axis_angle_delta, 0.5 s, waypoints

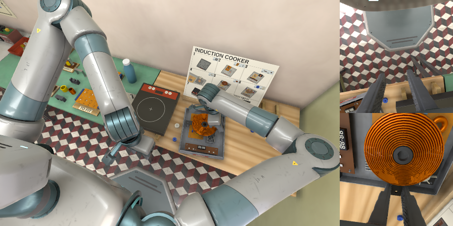R 549 -315 62, 8 -36 -93, 97 23 -1, 21. L 260 -58 189, 0 0 -100, 0 100 0, 45. Base. Camera 146 -251 828, 43 22 -87, 40 -92 -3

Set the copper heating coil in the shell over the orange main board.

right position: -0.1 0.1 -0.8; rotation: 0.28 -0.62 -0.73 0.7; gripper: 0.9
left position: 0.0 0.0 0.0
base: 0.0 0.0 0.0
